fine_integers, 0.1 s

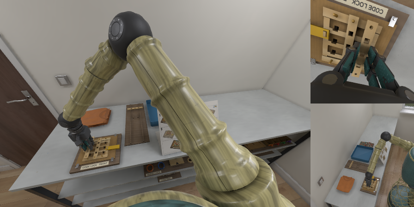R 591 277 912, 0 -1 -100, 8 100 -1, 21. Base. Camera 135 -24 1501, 77 -21 -60, -27 -96 0
59069,27730,91226,-1238,-31382,135,2126,0,0,0

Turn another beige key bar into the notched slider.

59085,27729,90907,-1203,-31405,121,45,1,1,1
